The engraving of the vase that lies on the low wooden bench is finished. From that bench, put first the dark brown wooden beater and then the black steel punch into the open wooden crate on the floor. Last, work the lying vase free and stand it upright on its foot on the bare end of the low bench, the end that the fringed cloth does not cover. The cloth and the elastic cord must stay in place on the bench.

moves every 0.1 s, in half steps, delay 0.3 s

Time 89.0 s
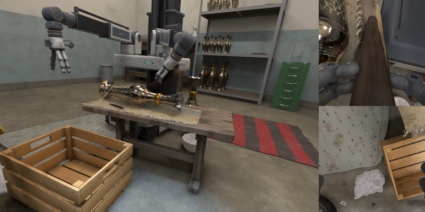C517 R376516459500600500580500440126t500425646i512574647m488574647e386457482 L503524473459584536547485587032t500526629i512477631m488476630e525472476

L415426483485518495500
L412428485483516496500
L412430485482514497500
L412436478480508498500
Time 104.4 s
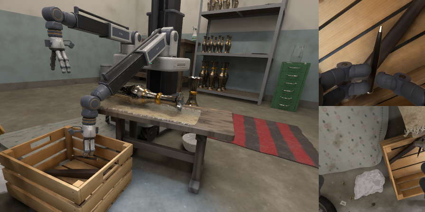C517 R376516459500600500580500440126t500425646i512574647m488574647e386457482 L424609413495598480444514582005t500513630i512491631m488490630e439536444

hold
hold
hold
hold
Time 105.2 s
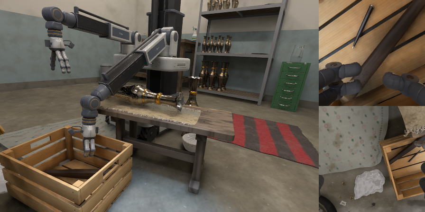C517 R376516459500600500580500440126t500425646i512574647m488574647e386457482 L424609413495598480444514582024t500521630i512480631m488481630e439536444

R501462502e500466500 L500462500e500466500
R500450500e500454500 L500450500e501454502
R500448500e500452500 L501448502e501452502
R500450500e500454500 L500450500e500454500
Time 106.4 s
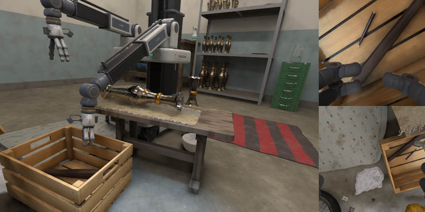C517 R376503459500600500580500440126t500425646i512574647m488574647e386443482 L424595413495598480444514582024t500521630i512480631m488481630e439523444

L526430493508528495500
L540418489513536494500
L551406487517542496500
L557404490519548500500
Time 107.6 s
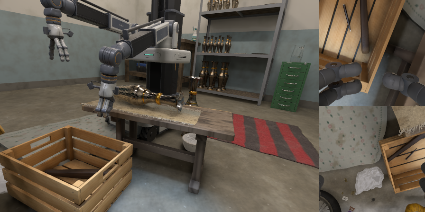C517 R376503459500600500580500440126t500425646i512574647m488574647e386443482 L451556415487599510510492599024t500521630i512480631m488481630e467488432

L590440533505510511500
L589442536502508511500
L588444541500508512500
L587444547500508512500
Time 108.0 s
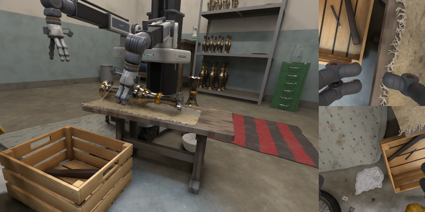C517 R377503459500600500580500440126t500425646i512574647m488574647e386443482 L470543420479597516524489597024t500521630i512480631m488481630e487478435

L584446551500508512500
L580448556499508513500
L573454558496510512500
L558464558496510512500
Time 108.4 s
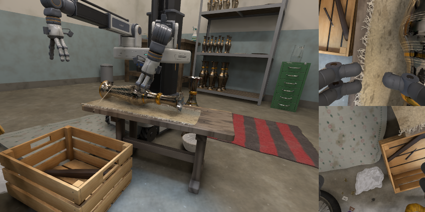C517 R377503459500600500580500440126t500425646i512574647m488574647e386443482 L489531429472594518530491595024t500521630i512480631m488481630e506469443

L538482549498512511500
L522496538496514509500
L508500521
hold
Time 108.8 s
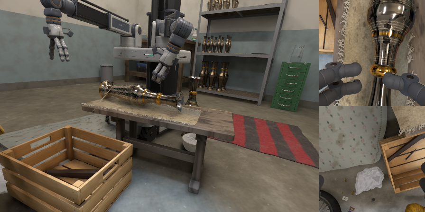C517 R377503459500600500580500440126t500425646i512574647m488574647e386443482 L503522441464592517537497593024t500521630i512480631m488481630e521463455

L500498500
hold
Lm500499501
Lt500506506i500494505m500493506
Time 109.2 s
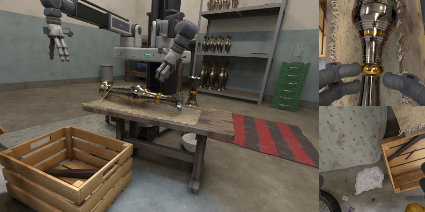C517 R377503459500600500580500440126t500425646i512574647m488574647e386443482 L506522446462591518543500590024t500521630i512480631m488481630e525463460

Lt500522516i500478515m500477516
Lt500539517i500458517m500458517
Lt500542511i500453510m500453510
Lt500534502
Lt500520498i500483498m500483498
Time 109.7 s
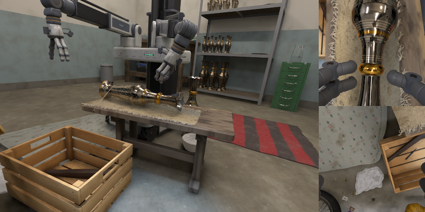C517 R377503459500600500580500440126t500425646i512574647m488574647e386443482 L506522446462591518543500590048t500533640i512468641m488468641e525463459

hold
Lm500498499
L499500503t500496500i500504500m500503500
L494514506498502501500t500488500i500512500m500512500
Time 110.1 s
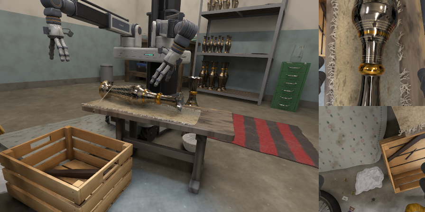C517 R377503459500600500580500440126t500425646i512574647m488574647e386443482 L506522446462591518543500590126t500575646i512427647m488427647e525463459

L486530509
L478550514500504500500t500490499i500510499m500510499
L473566517t500493499i500510499m500509499
L470576519t500494500i500511500m500510500
L468576520500502500500t500494500i500512500m500511500
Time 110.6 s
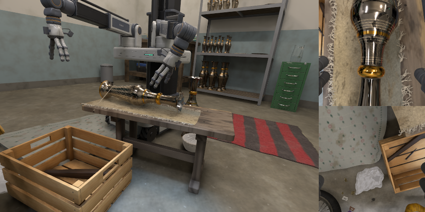C517 R377503459500600500580500440126t500425646i512574647m488574647e386443482 L505526447462591518544500590112t500565646i512436647m488436648e524466460

L473564517t500494500i500512500m500512500
L480548513t500493500i500505500m500510500
L486532509t500492500i500505500m500504500
L490522506t500492500i500503500m500503500
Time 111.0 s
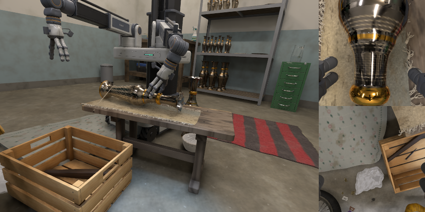C517 R377503459500600500580500440126t500425646i512574647m488574647e386443482 L498541451462590520545500589093t500558646i512448647m488447647e518478463

L493510504t500501500i500502500
Lt500494500i500509500m500509499
Lt500497500i500501500m500501500
Lt500491500i500504500m500504500
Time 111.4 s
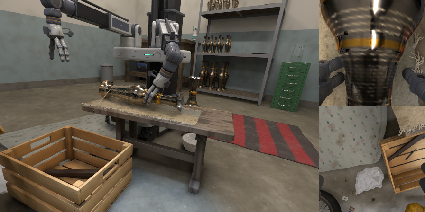C517 R377503459500600500580500440126t500425646i512574647m488574647e386443482 L495550453462591520546500589076t500549646i512455647m488455647e516485464

Lt500490500i500510500m500509500
Lt500489500i500512500m500512500
Lt500488500i500512500m500512500
Lt500488500i500498500m500511500
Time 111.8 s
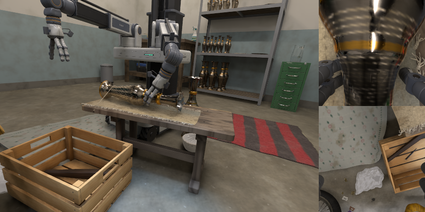C517 R377503459500600500580500440126t500425646i512574647m488574647e386443482 L495550453462591520546500589068t500545646i512460647m488460647e515485464

Lt500489500m500505500
Lt500494500m500505500
Lt500496499i500508499m500503499
Lt500491496i500517497m500508497
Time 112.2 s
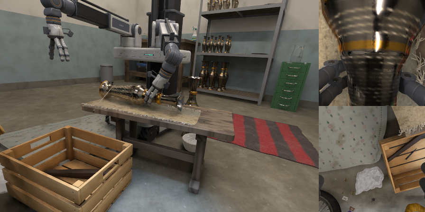C517 R377503459500600500580500440126t500425646i512574647m488574647e386443482 L495550453462591519546500589044t500531646i512468647m488472647e515485464

Li500513498m500506498
Lt500490496m500506498
Lt500489496i500512497m500504499
Lt500487496i500514497m500505499
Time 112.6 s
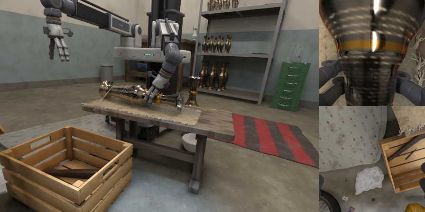C517 R377503459500600500580500440126t500425646i512574647m488574647e386443482 L495550453462591519546500589036t500526645i512466647m488478646e515485464

Lt500486495i500516496m500507498
Lt500484495i500518496m500508498
Lt500483494i500521495m500509497
Lt500485494
Lt500484494i500524494m500510497
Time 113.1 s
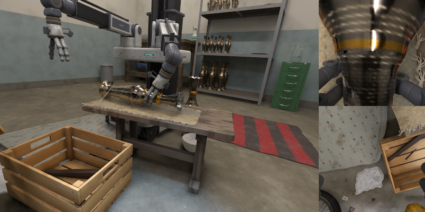C517 R377503459500600500580500440126t500425646i512574647m488574647e386443482 L495551453462591519545500589029t500522644i512467647m488483644e515486464

Lt500488496i500520494m500510497
Li500520494
Lt500488496i500518494m500507498
Lt500487495i500518494m500505499
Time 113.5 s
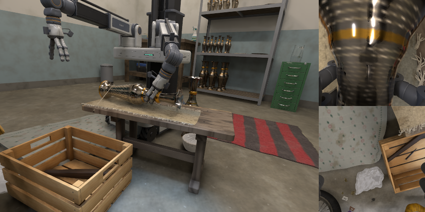C517 R377503459500600500580500440126t500425646i512574647m488574647e386443482 L495551453462591519545500589014t500513641i512474646m488490642e515486464

L500494500500500500500
hold
Lt500489496i500515495m500504499
Lt500488496i500516495m500505499
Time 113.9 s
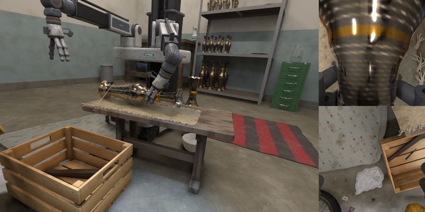C517 R377503459500600500580500440126t500425646i512574647m488574647e386443482 L495551453463591519546500589007t500511642i512479645m488494641e515486464

Lt500487495i500516494m500506498
Lt500486494i500517494m500507498
Li500517494m500507498
hold
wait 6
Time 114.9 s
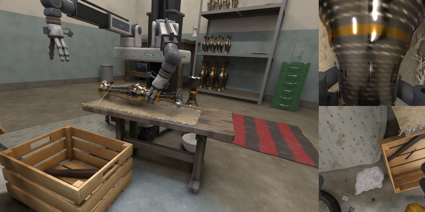C517 R377503459500600500580500440126t500425646i512574647m488574647e386443482 L495551453464591519546500589005t500511642i512482645m488496642e515486464

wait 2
L499476503
L493458504
L486436509t500486495i500517493
L479422511
L470412517
L466402517t500484493i500514494m500504499
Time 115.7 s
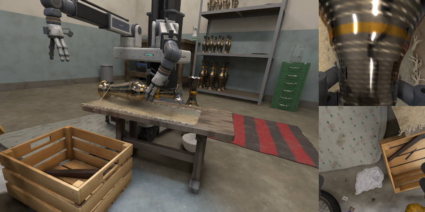C517 R377503459500600500580500440126t500425646i512574647m488574647e386443482 L494546453464592519546500589005t500511643i512481646m488496642e514483465

L463400516502500506500
L461402517502504506500t500486494m500506498
L464396514505506508500t500483491i500514494
L472388504508508512500
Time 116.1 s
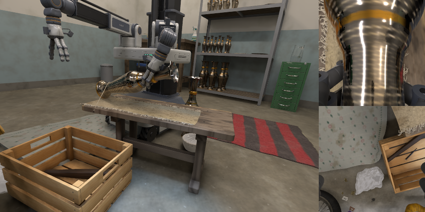C517 R377503459500600500580500440126t500425646i512574647m488574647e386443482 L488529455467593517545500589004t500511644i512484646m488495642e509469469

L487392491505510508500
L500398481500514504500
L512408474499516503500
L522436472501516502500
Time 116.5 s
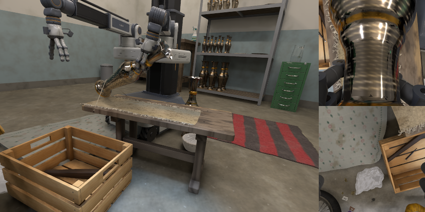C517 R377503459500600500580500440126t500425646i512574647m488574647e386443482 L483512456477597512548500588010t500514645i512477649m488495642e499452474

L533448467500514500500
L543446463499514498500
L549430462495512496500
L555436463493510493500
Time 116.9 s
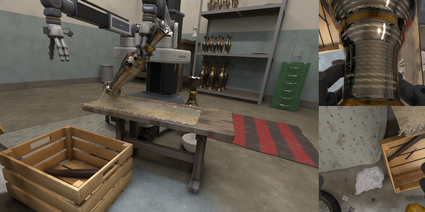C517 R376503459500600500580500440126t500425646i512574647m488574647e386443482 L487495450499600500558501582011t500514645i512476649m488495642e493438474

L560446464491508489500
L567454464490508488500
L572458468489504486500
L575464469487500483500m500507497
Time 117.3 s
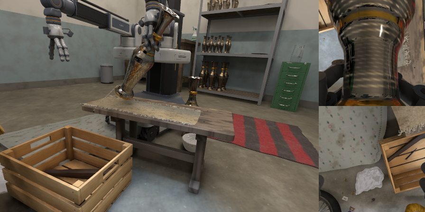C517 R376503459500600500580500440126t500425646i512574647m488574647e386443482 L497486442513599488564501577010t500514645i512476649m488496642e493431474

L579472471487496480500
L580472477487492480500
L582470483485488481500
L583466485485488481500
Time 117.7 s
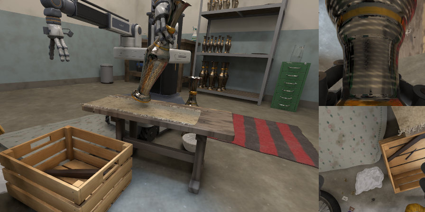C517 R377503459500600500580500440126t500425646i512574647m488574647e386443482 L514478434531591474566499575006t500511643i512479647m488496642e498428474

L583468485487486480500t500485493i500516494m500509498
L584470487487484480500i500511496m500511496
L585474489488484481500i500508498m500512495
L586476490488484481500t500487494m500513494
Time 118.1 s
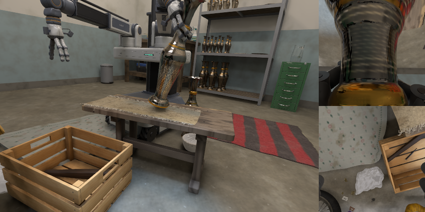C517 R377503459500600500580500440126t500425646i512574647m488574647e386443482 L533473430549581467559497581000t500505641i512487645m488497641e503429475

L586480490488484481500
L586484490489484483500
L586490490489484483500t500486494m500513494
L585494491489484486500
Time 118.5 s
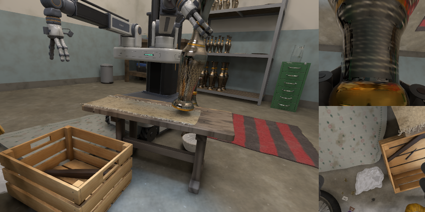C517 R377503459500600500580500440126t500425646i512574647m488574647e386443482 L552469427565568466549497587000t500505642i512490644m488498642e510432473

L574498493490486488500t500486493i500504499m500514493
L559500496494490490500
L541502498496492493500t500485492m500515492
L528498499496494498500
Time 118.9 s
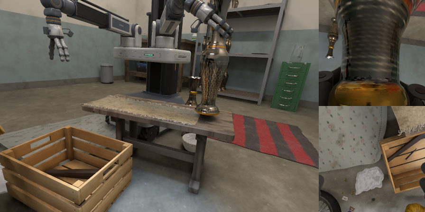C517 R377503459500600500580500440126t500425646i512574647m488574647e386443482 L570469425577556469538499592000t500505642i512491644m488499642e519437469

L512496500
hold
hold
L498490504
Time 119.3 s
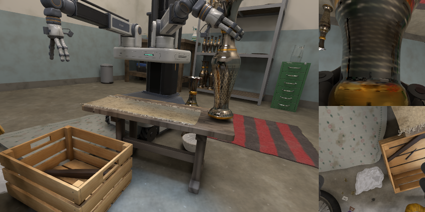C517 R377503459500600500580500440126t500425646i512574647m488574647e386443482 L579470424581551471533500594000t500505642i512491644m488500642e524441466

hold
Li500503500m500515491
hold
L498490504
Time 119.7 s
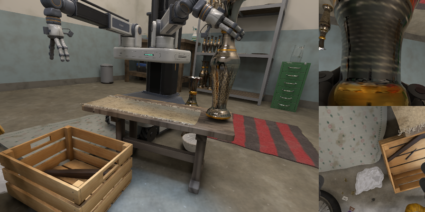C517 R377503459500600500580500440126t500425646i512574647m488574647e386443482 L579471424581551471533500594000t500505642i512491644m488501642e525441466

hold
L498490504502500503500
hold
Lm500516490
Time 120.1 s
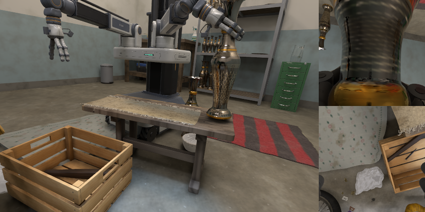C517 R377503459500600500580500440126t500425646i512574647m488574647e386443482 L579470424581551471533500594000t500505642i512490645m488501642e525441466

L499494506
L498496511499500503500
L499502513
L499510513
